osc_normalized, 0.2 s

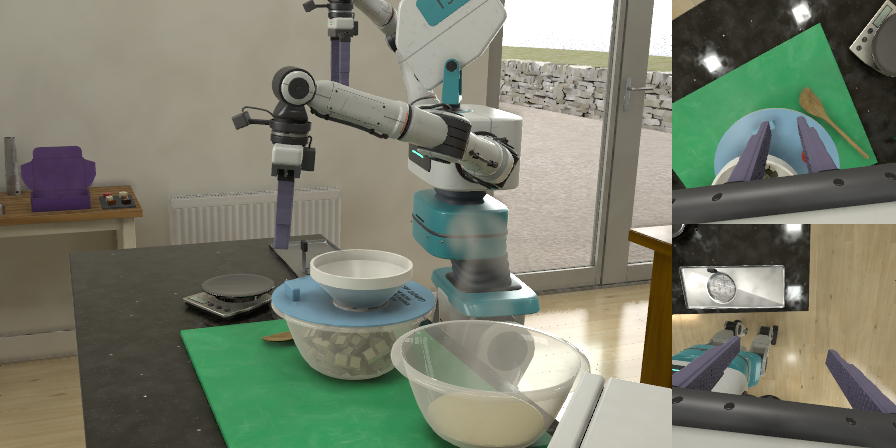R 300 -250 435, 0 0 -100, 0 -100 0, 128. L 527 539 230, 8 -1 -100, -15 -99 0, 40. Base. Camera 653 1884 590, -16 -96 -24, -99 16 1

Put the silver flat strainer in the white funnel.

[0.000, 0.000, 0.000, 0.000, 0.000, 0.000, -1.00, 0.185, -0.224, -0.052, -0.008, -0.054, -0.148, 0.38, 0.000, 0.000, 0.000]
